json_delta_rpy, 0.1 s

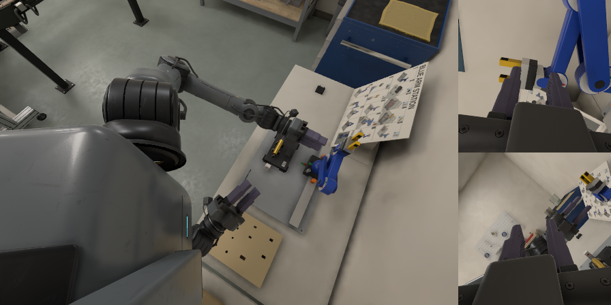R 233 145 1082, 76 58 30, 61 -47 -64, 30. L 509 296 1004, 81 -59 0, 0 -1 -100, 35. Base. Head 85 68. Camera 165 56 1595, 3 37 -93, 100 -9 0

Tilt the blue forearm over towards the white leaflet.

{"left": {"position": {"x": 8.0, "y": -6.0, "z": -12.7}}}
